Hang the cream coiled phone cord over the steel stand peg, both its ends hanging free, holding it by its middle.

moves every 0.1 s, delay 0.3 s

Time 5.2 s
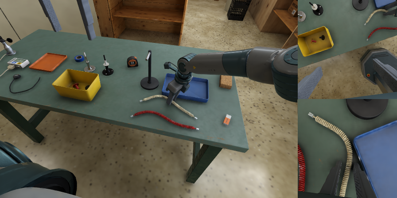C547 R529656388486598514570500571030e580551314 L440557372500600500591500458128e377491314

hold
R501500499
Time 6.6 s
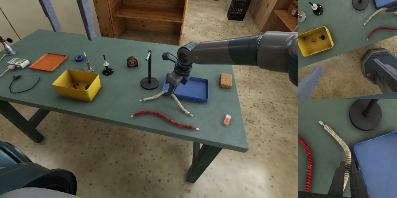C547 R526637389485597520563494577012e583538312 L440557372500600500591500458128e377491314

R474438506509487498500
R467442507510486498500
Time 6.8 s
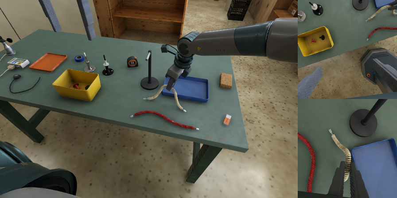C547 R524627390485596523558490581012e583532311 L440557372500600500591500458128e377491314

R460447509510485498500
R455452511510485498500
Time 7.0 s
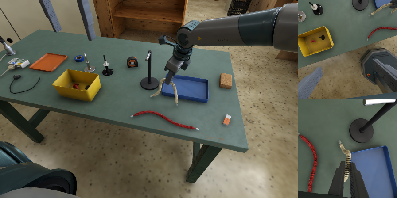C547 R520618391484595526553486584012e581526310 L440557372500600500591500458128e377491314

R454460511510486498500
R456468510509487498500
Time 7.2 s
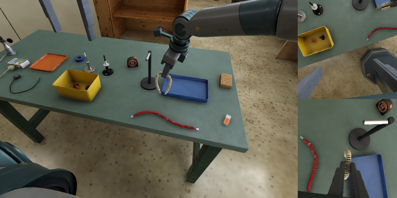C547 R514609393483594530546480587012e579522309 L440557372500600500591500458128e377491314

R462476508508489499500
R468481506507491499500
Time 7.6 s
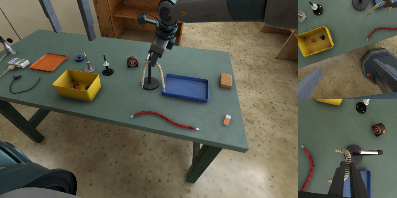C547 R501598396481591536532471590012e570518310 L440557372500600500591500458128e378491314

R490493501
hold
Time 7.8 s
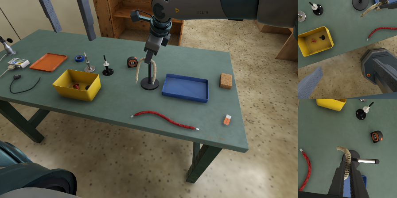C547 R496596397479590538528468591012e568518310 L440557372500600500591500458128e378491314

hold
R500499499501500500500
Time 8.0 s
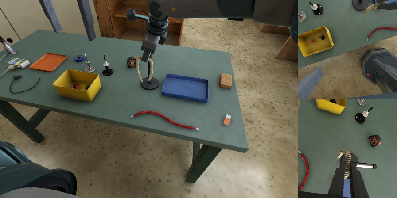C547 R494595398479590539526467591012e566518310 L440557372500600500591500458128e378491314

hold
hold
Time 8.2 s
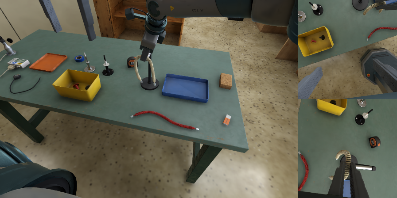C547 R494595398478589539526467591012e566518310 L440557372500600500591500458128e378491314

hold
hold
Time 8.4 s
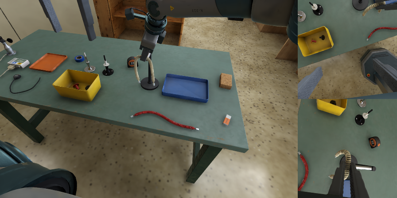C547 R493595398478589540526466591012e566518310 L440557372500600500591500458128e378491314

hold
hold
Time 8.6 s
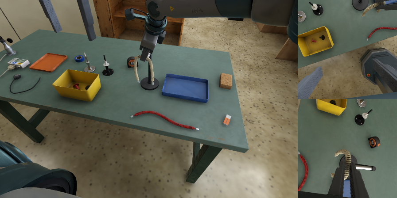C547 R493595398479589540526466590012e566518310 L440557372500600500591500458128e378491314

hold
R503499505
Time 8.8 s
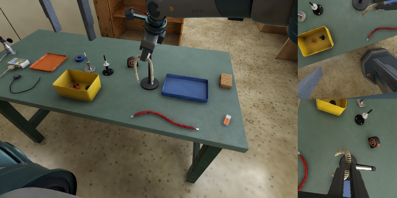C547 R493595398479589540526466590012e566518310 L440557372500600500591500458128e378491314

R506500513
R510501523499500499500
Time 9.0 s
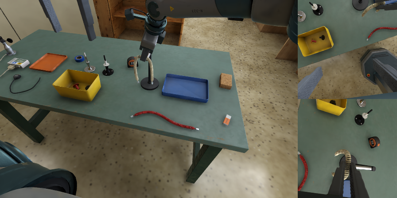C547 R493595398479589540526466590012e566518310 L440557372500600500591500458128e378491314

R513502531
R514504536499499499500
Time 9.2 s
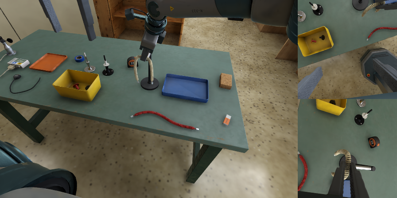C547 R494595400478589540526466590012e565519311 L440557372500600500591500458128e378491314

R514506536500499499500
R512510529
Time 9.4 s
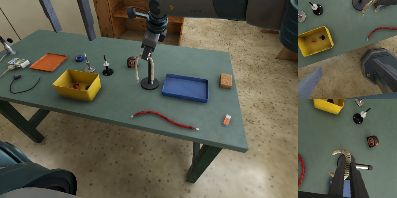C547 R496595404479590539525467591012e563523312 L440557372500600500591500458128e378491314

R509513520501500499500
R505512510
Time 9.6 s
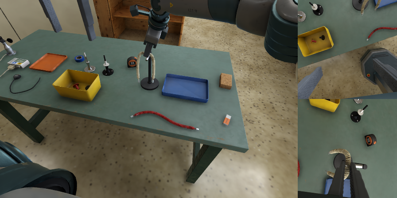C547 R498596410479590538524468591012e560528314 L440557372500600500591500458128e378491314

R503510504
R502506500
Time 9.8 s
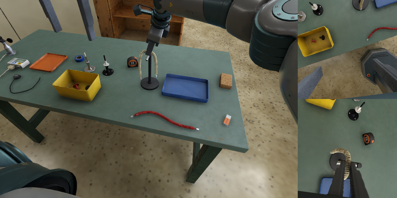C547 R499598415479590538524467591012e556532315 L440557372500600500591500458128e378491314

R501503499
hold
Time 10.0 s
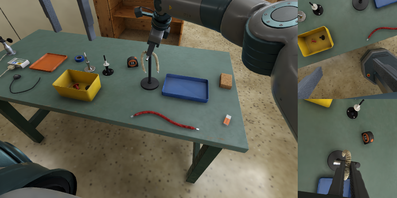C547 R500600416480590538524467591012e555534315 L440557372500600500591500458128e378491314

hold
hold
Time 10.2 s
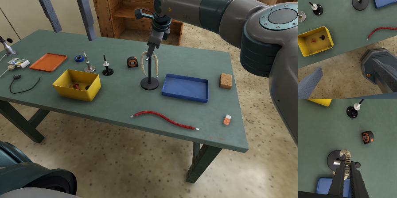C547 R500601416480590538524467591012e555535315 L440557372500600500591500458128e378491314

hold
hold
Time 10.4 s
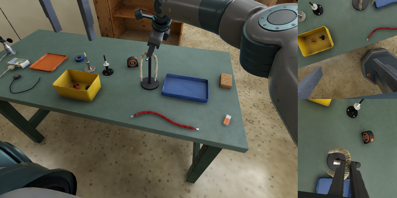C547 R500601416480590538524467591012e555535315 L440557372500600500591500458128e378491314

R501498497
hold
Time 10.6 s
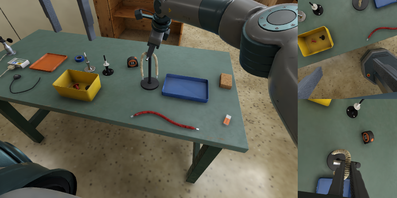C547 R500601416480590538524467591012e555535315 L440557372500600500591500458128e378491314

R502498497
hold
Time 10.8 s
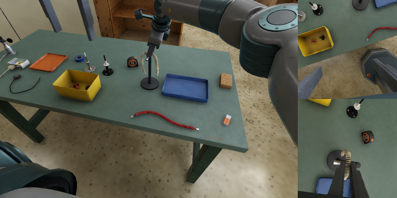C547 R500601416480590538524467591012e555535315 L440557372500600500591500458128e378491314

hold
hold
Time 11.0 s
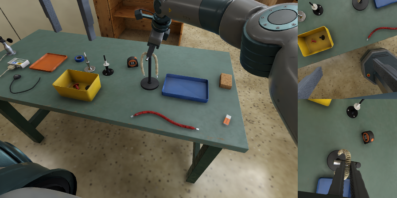C547 R500601416480590538524467591012e555535315 L440557372500600500591500458128e378491314

hold
R500499497499500500516
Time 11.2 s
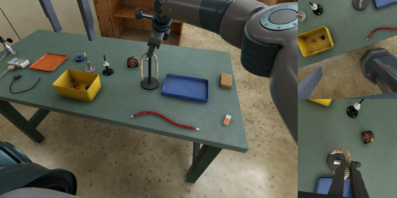C547 R500601416480590538524467591012e556534315 L440557372500600500591500458128e378491314

hold
hold
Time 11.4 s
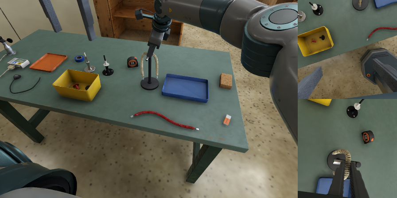C547 R500601416480590538524467591012e556534315 L440557372500600500591500458128e378491314

R500499497
R501496496
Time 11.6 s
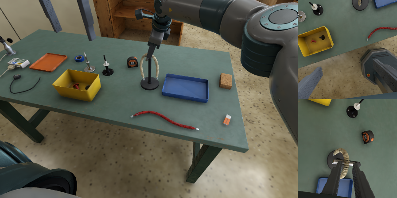C547 R500601416480590538524467591028e555535315 L440557372500600500591500458128e378491314

R502491494
R504483491
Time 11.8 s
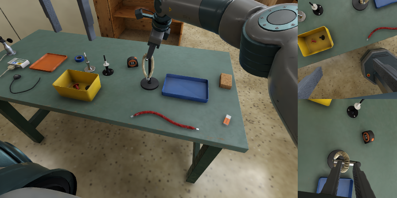C547 R500601416480590538524467591028e555535315 L440557372500600500591500458128e378491314

R506474487
R508465481
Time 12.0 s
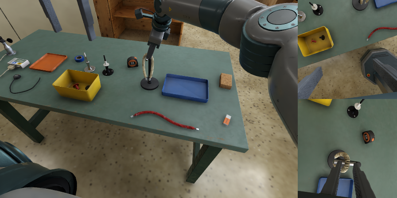C547 R500601416480591537524468592028e555534315 L440557372500600500591500458128e378491314

R510459474500500500540
R509457467500500500540e526459487
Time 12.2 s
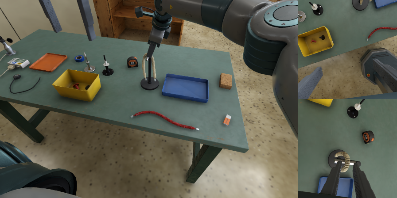C547 R501598414480591537524468592028e558531315 L440557372500600500591500458128e378491314

R508458462499500500540
R507460458499500500540
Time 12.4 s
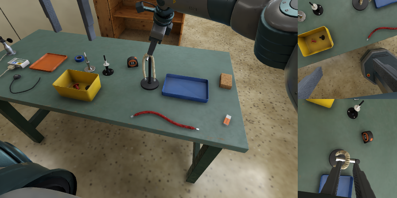C547 R502592411480590538524467591037e562526313 L440557372500600500591500458128e378491314

R506463457499500500540
R505469461499500501521
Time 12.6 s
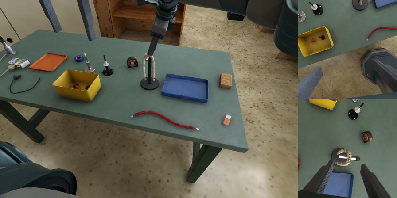C547 R503585406480590538524467591077e566519310 L440557372500600500591500458128e378491314

R504476468
R502485479
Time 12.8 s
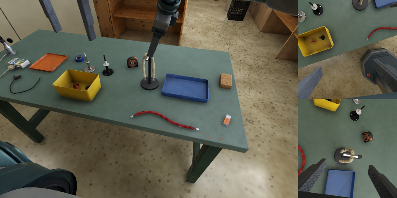C547 R504579400480590538524467591117e571512307 L440557372500600500591500458128e378491314

hold
R500496495
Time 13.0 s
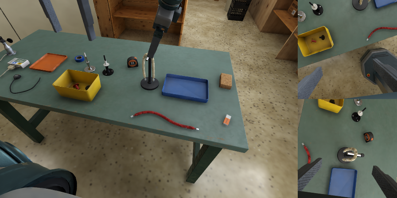C547 R505575394480590538525467591127e575507305 L440557372500600500591500458128e378491314

hold
R501498498
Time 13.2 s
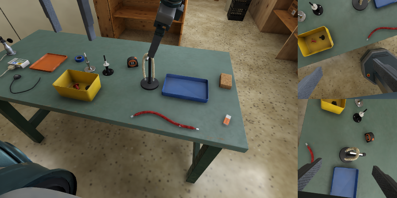C547 R505574392479590537525468591127e576506304 L440557372500600500591500458128e377491315

hold
hold
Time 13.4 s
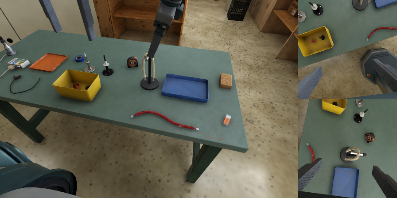C547 R505573392479591537525468592127e576505303 L440557372500600500591500458128e378491314

hold
hold
hold
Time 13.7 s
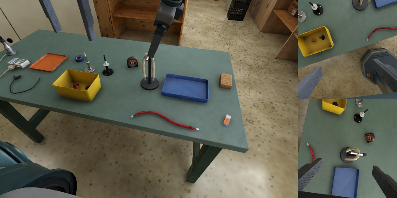C547 R505573392479591537525468592127e576505303 L440557372500600500591500458128e378491314

hold
hold
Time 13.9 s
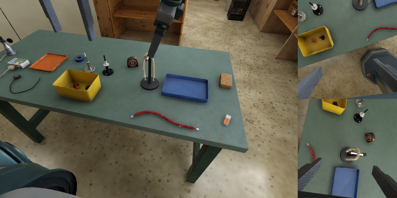C547 R505573392479591537525468592127e576505303 L440557372500600500591500458128e378491314

hold
hold
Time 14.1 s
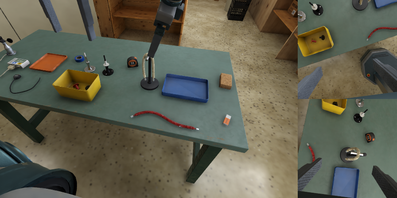C547 R505573392479591537525468592127e576505303 L440557372500600500591500458128e378491314

hold
hold
